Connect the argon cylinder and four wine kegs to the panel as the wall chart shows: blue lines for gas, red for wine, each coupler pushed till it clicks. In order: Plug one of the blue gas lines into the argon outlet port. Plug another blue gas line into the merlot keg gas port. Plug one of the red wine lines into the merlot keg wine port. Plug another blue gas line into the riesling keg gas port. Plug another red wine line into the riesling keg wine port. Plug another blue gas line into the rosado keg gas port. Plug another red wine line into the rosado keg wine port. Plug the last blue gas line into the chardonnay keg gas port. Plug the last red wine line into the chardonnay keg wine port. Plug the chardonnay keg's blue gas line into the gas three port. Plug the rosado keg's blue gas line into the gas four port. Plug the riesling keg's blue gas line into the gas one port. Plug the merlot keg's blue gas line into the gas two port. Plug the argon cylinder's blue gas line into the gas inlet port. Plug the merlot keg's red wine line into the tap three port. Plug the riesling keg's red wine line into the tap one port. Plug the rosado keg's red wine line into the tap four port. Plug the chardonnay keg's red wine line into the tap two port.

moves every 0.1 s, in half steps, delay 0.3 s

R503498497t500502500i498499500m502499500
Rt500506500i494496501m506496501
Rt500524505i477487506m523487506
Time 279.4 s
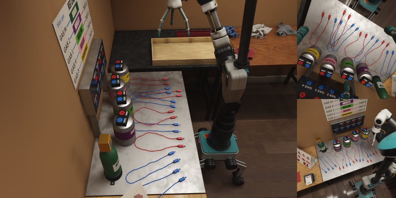C545 R535660548500600500500500400175t500404700i583548700m417548700e589631604

Rt500527506i476486506m524486506
Rt500527504i476486504m524486504
Rt500525502i479488502m521488502
Rt500520500i483490500m517490500
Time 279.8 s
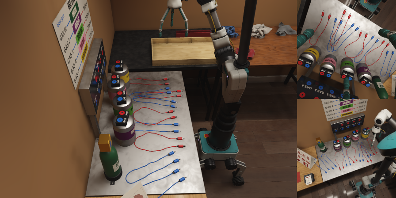C545 R535660547500600500500500400132t500427704i563536705m437536705e589631604

Rt500515498i487493498m513493498
Rt500511498i491495498m509495498
Rt500510497i492496497m508496497
Rt500510497i492496497m508496497
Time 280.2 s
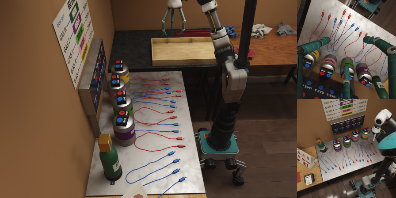C545 R535660547500600500500500400081t500454706i541523706m459523706e589631604

Rt500508496i493496496m507496496
Ri494496497m506496497
Rt500502499i497498498m503498498
hold
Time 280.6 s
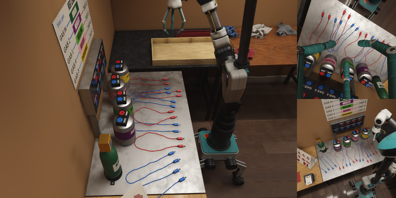C545 R535660547500600500500500400051t500469701i528517701m472517701e589631604

hold
hold
hold
R505496495
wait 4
B500501501
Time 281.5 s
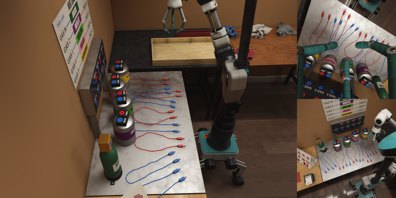C545 R535660547500600500500500400045t500471700i525515699m475515699e589631604

B503507509
B509519524
B515534540
B519545552
B522552560
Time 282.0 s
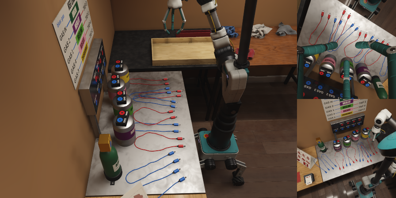C545 R534660545500600499502499400045t500471700i525515699m475515699e584630598

B523554563
B521551561
B518543554
B515532542
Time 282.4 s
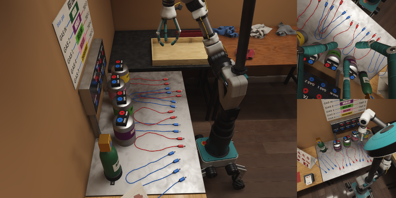C545 R522660504500600500518500402045t500471700i525515699m475515699e562630563

B509519526
B503507510
hold
hold
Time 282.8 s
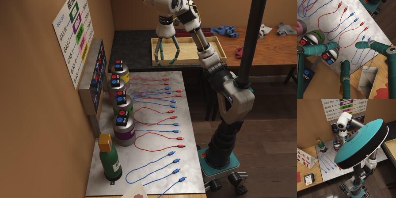C545 R519660469500600501532501405045t500471700i525515699m475515699e551630542

hold
hold
hold
hold
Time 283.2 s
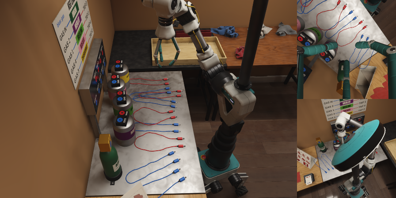C545 R518660470500600499533499406045t500471700i525515699m475515699e550631541

hold
hold
hold
hold
